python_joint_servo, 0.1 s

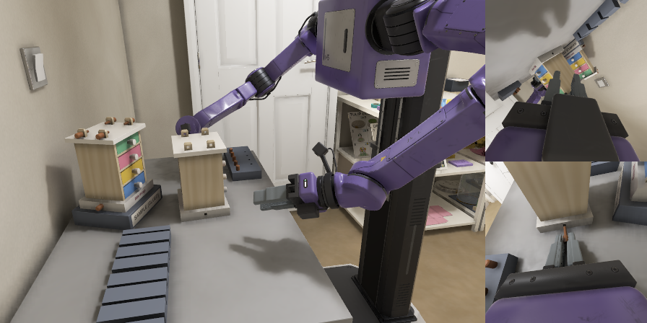R joints 46 22 112 60 100 65 -108, 534 12 21, -7 86 -50, 100 8 0, 11. L joints 66 96 55 124 -110 39 101, 397 310 93, 85 -45 -29, 50 49 72, 24. Torso joints 791. Base. Camera 520 936 428, -12 -92 -36, -99 14 -3
right.servo_j([0.803, 0.390, 1.960, 1.052, 1.753, 1.127, -1.887])
right.gripper.move(0.011)
left.servo_j([1.144, 1.679, 0.962, 2.157, -1.928, 0.686, 1.759])
left.gripper.move(0.024)
torso.move(0.791)
base.move(0.000, 0.000, 0.000)

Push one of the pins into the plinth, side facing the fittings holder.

right.servo_j([0.805, 0.376, 1.957, 1.054, 1.748, 1.114, -1.871])
right.gripper.move(0.010)
